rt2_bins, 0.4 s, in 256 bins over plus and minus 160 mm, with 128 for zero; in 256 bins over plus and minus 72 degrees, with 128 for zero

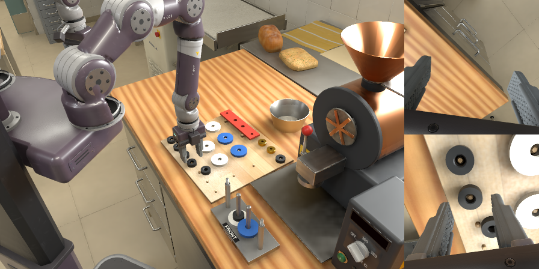R 316 -278 54, -1 0 -100, 82 -58 -1, 47. L 335 100 315, 0 0 -100, 0 100 0, 94. Base. Camera -426 -744 847, 68 38 -63, 44 -89 -7

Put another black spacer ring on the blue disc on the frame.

0 128 130 105 128 128 128 127 128 128 128 128 128 128 0 128 128 128
